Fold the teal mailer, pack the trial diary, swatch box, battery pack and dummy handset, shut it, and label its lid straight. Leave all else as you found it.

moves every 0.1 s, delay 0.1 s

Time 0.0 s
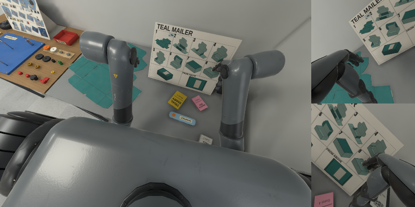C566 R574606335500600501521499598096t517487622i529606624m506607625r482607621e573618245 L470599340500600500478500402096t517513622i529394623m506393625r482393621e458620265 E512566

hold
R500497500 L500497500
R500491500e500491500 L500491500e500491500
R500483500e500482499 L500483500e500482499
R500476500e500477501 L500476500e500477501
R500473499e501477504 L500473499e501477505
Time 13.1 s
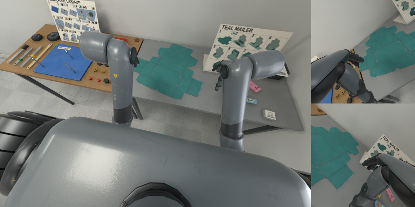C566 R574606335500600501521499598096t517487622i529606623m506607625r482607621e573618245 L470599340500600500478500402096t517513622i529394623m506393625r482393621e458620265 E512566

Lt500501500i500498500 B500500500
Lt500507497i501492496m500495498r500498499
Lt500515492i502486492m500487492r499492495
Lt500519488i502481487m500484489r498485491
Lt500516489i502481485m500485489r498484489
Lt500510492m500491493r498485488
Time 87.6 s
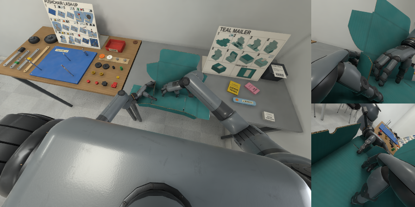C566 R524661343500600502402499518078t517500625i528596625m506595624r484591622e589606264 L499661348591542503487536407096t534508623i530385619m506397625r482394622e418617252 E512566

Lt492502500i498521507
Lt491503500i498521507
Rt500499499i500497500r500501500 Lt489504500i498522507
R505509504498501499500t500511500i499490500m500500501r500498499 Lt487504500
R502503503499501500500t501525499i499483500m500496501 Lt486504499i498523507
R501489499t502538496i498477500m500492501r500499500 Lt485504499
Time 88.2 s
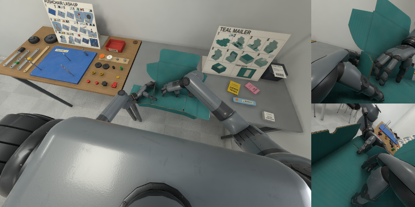C566 R524661343500600502402499517077t517501624i528594625m506595624r484590621e589606263 L499661348591542503486535407096t535507623i530387620m506397625r482394622e418617252 E512566

R502472495499502499500t503538494i498479499m500490500r500498500 Lt483504499
R514464491499506500500t502530490i498479496m500483498r501493500 Lt481503500
R532470487499512500500t498480502i501507500m500492500r501491500 Lt480501500
R544478484499516500500e523496464 Lt478501500i499511502r500501500
R547481485498517500500r500496500 Lt478502499i499509502
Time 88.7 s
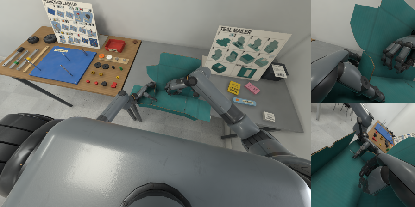C566 R529648338501600502403500526015t519541619i525566623m506578624r484583621e596604256 L500661347591542502486534407096t536509623i529396624m506397625r482393621e418617250 E512566

R548484484499518502500r500497500 Li499507501
R549487482502519504500i500501500 Lt479503499i499506501
R549493478505520507500r500498500 L501511496504501503500i499505501r500501500
R549498474509521510500r500499500e502492426 Li500502501
R548501473511521512500r500501500e491492422 Lt479504499i500501501
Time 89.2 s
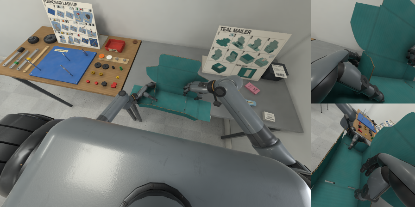C566 R554641328495600506418493556048t517514623i526579625m506579625r485578621e605600229 L499661347591542501486533407095t535508623i529397623m506397625r482393621e417617250 E512566

R547502472512522513500e482490425 Li500500501
R545503475511523515500e476491436 Lt479505498i500500501
R541505481508523518500e472497453 Lt479506498i500500501
R531506492504522522500e474505474 Li500501500
R519507504499520526500 Lt479507498i500502500r500502501
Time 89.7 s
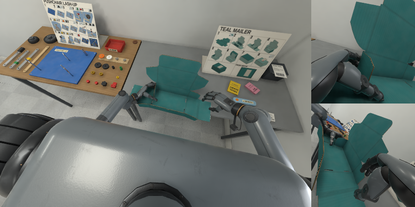C566 R577641315476592531453461579048t517514623i526579625m506579625r485579621e595597195 L499661347591542501486533407096t534507623i529390622m506397625r482393621e417617251 E512566

R511509512496517528500 Li500503500
R506509515494516529500 L502512497t479507498i500502499
R504509516494515529500 Li500501498
R504509516494515529500
R504509516494516529500 Lt479508497i500499498
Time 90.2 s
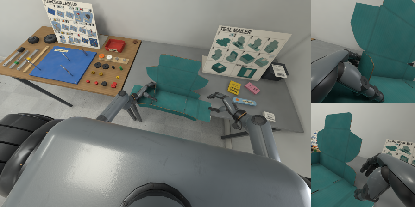C566 R582644320443573539504455589048t517514623i526579625m506579625r485579621e586604196 L499661347591542501486533407096t534508623i529391621m506397625r482394621e417617251 E512566

R503509515494516528500
R502509515494515529500 Lr500502500
R502510514494515529500 Lt474503498i501494497m500501500
R502510519495515528500 Lt480496501i501496498m500502500
R503511526495514526500 Lt483491502i500500501m500503500
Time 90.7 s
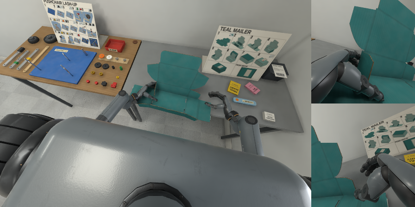C566 R583647328424540552548480585048t517514623i526579625m506579625r485579621e579611202 L499661347591542501485533407096t534507623i530388618m506397625r482393621e416617251 E512566

R504511536496511519500 Lt484487503i500505503m500504501
R506510546498505509500e509508538
R494508542499502502500e508505534 Lt483491502r500504501
R475506528499501500500 Lt483495501i500504502m500501500
R468502504 Lt483498501i500503502
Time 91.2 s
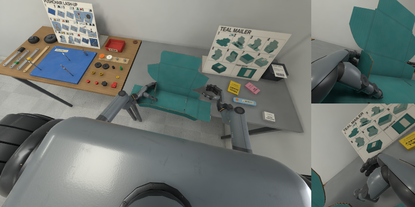C566 R583651347424520562563500578048t517514623i526579625m506579625r485579621e579616217 L499661346591542500485533407092t535502625i530385618m506401625r482393621e416617251 E512566

R475497482500499499500 Lt483499500i500502501
R481497475500494499500 Lt483500500m500499499
R478497481500488500500 Lt482501500i500501501
R473498493499483501500 Lt482502500m500499500
R471500503499481501500 Lt482503500i500501500m500499500
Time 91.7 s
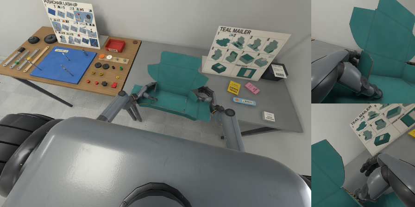C566 R568650341420521555557499582047t517515623i526579625m506579625r485579621e577615211 L499661347591542501485534407094t535502624i530384618m506400625r482394621e417617251 E512566

R470501509500481500500 Li500501500
R471501512500481500500t501498501 Lt482503499r500502500
R478501511500486500500 Lt482503499
Rt501499501
R499501502 Lt482503500
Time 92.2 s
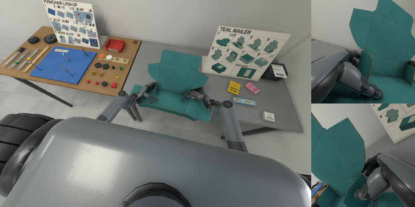C566 R553650343406521527527500596048t517514624i526579625m506579625r485579621e581616222 L499661346591542500485534407096t535504624i530383617m506399625r482395620e417617251 E512566

Lm500499500
L502511499
R500501502499500500500
R499501501t500500499i500497500m500496500r500497500
R495503498500501500500i499491500m500491500r501491500
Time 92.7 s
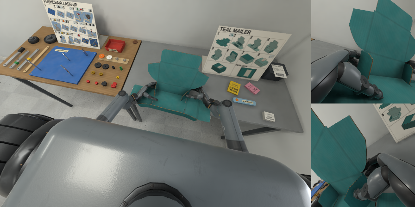C566 R553650343406521526527500596049t517514624i526579625m506579625r485579621e582616222 L499661347591542500485534407096t535504624i530383617m506399625r482395620e417617251 E512566

R491504496500503500500i499488500m500488500r501488500
R489504499i499488500m500488500r501488500
R490504504t500506500i500501500m500501500r500497500
R491503507t500509499i500502499m500504499r500501500
R493503507t500513499i500497499m500500499r500501500
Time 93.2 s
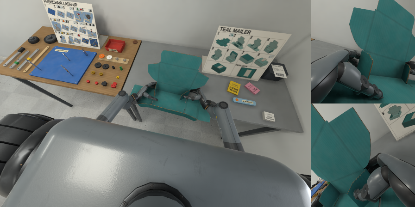C566 R549651343406521528529500596036t517515623i525568625m506566625r486566621e579617221 L499661347591542501485534407096t535503624i530384617m506399625r482395620e417617251 E512566

R496502505t500507499i500496499m500498499r500497500
Rt500504500
Rt500504500i500497500m500498500r500496500
Rt500505500m500498500
Rt500506499i500496499m500497500r500498500
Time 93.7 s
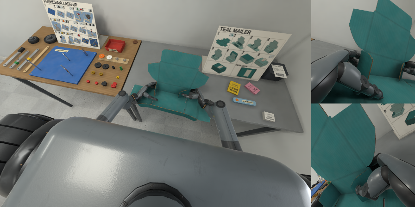C566 R546651344406521528529500596026t517525623i525567624m506567624r486564621e579617222 L499661347591542500485534407096t535504624i530383617m506399625r482395620e417617251 E512566

Rt501507499i500494499m500496500r500497500
R502502502t501507499i499493499m500496500
Rt501507499i499493499m500497500r500498500
Rt500508498i499491498m500496499r500497500
Rt500508498i499491498m500496499r500497500
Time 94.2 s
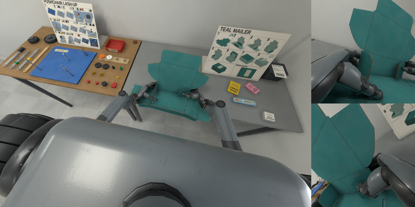C566 R547651344406521528529500596014t518532622i525563624m506562624r486560621e579617222 L500661346591542500485534407096t535503624i530383617m506399625r482395620e417617251 E512566

Rt500507498i499490497m500496499r500497500
Rt501507498i499490497m500496499r500498500
Rt501507498i499490497m500496499r500498500 Lt482508498m500495500r500499501
Rt500505499i500493498m500497500r500498500
R501502501t500501500i500496499m500499500 Lm500497500
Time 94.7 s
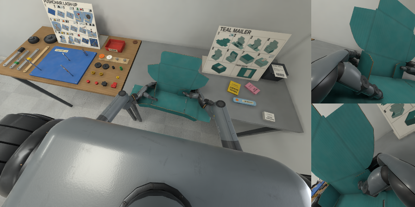C566 R547651344406521528529500596005t517537621i525559624m506558623r487556621e579617222 L500661346591542500485534407096t535503624i530384617m506397625r482394621e417617251 E512566

Rt500498501i500497500
Rt500497501i500498500m500500501 Lt483506499
Rt499496501i500499499 Li500501501
R499501503500499500500t499496501i500499499m500501500
R499501506500497500500i500499500 Lt483505499m500501500
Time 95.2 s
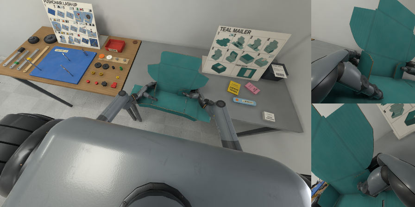C566 R547651345406521528529500596009t517533623i525560624m506558625r487555621e579617222 L499661346591542501485534407096t535504624i530384618m506394625r482394621e417617251 E512566

R499501508500496500500t500498500i500499500m500501500 Lt482501500m500505500r500503500
R499501508500496500500m500500501r500499500 Li500501500
R499501508499497500500t501501500 Lt482502500
R499500507499497500500i500504500m500504500r499508500
R500501505500498500500t500501501
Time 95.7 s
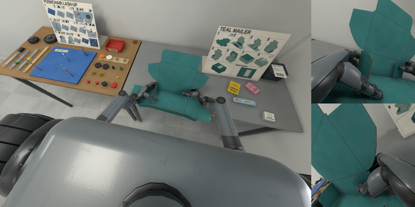C566 R546651347405521522523500597013t517529623i525559624m506559625r487554621e580617227 L499661347591542500485533407096t535503624i530383617m506399625r482394621e417617251 E512566

R500501504t500502501r499507500
hold
Rt501504499
R500501501t501502499i500502500m500502500r500502500
R504500496500503500500t501496499i501508500m500508500r499508500
R509499492500505500500t501488499i501513500m500513500r499510500
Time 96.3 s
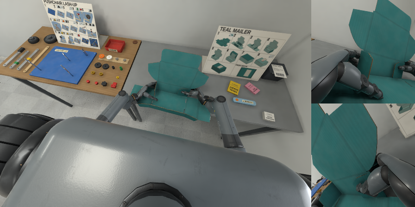C566 R546651348405521521521500598018t517529624i525563624m506563624r486563621e580617229 L499661347591542500485533407096t535503624i530383617m506399625r482394621e417617251 E512566

R513498489500506500500t500484499i501514501m500514500r499511500
R516498489500505500500t500485499m500509500r499509500
R521498489499504500500t500492499e506496484
R526499490499505501500t499500500e507495485
R532500489500507501500t499503501
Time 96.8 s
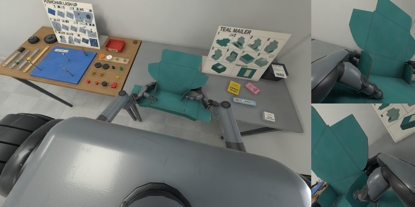C566 R553650342407522529530500595052t517511623i526579625m506579625r485578621e581616220 L500661347591542500485533407096t535503624i530383617m506399625r482394621e417617251 E512566

R534501489500509500500t500504501
R522501493500507500500
Rt500501500
hold
R500501502
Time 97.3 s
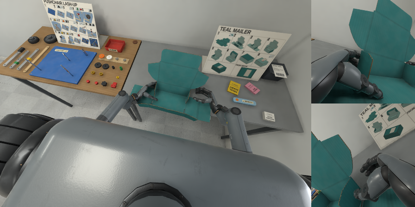C566 R565649338411521540541500591048t517514624i526579625m506579625r485579621e581614213 L499661347591542500485533407096t535503624i530383617m506399625r482394621e417617251 E512566

R503500500
R518496490
R533491478
R537488469500500499500
R530489465501499498500
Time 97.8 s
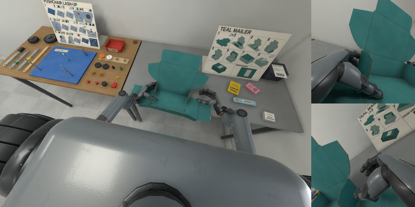C566 R573647332411521540541500591048t517514624i526579625m506579625r485579621e583612209 L500661346591542500485534407096t535503624i530383617m506399625r482394621e417617251 E512566

R514493459503498497500
R497496454504497496500
R488497452504496495500
R485498453504496495500e481484465
R484498453504496495500
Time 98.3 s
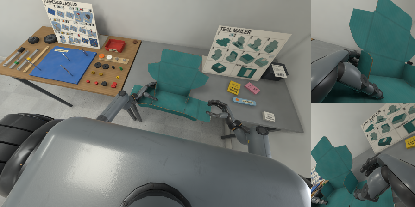C566 R578643309411526538538493592048t517514624i526579625m506579625r485579621e577606191 L500661347591542500485533407095t535503624i530383617m506399625r482394621e417617251 E512566

R484498453504496496500
R484498453504496496500
R484499456504496495500
R481505469504497496500
R478512484503498498500
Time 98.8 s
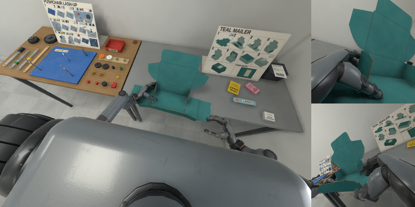C566 R569642283412533535531482594048t517514624i526579625m506579625r485579621e564596175 L500661347591542500485533407095t535503624i530383617m506399625r482394621e417617251 E512566

R476517499
R476519509500499500500
R477519514
R479518516e500510509
R492509523497500500500
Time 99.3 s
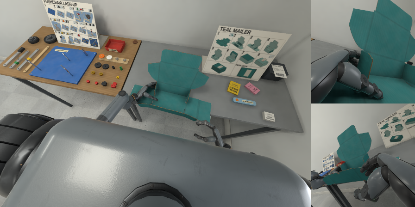C566 R556651282412533534529479593048t517514624i526579625m506579625r485579621e557597175 L500661347591542500485533407095t535503624i530383617m506399625r482394621e417617251 E512566

R506500532495500501500
R510496537495500501500
R506496537494500501500
R495496535494500501500
R484498532495500501500
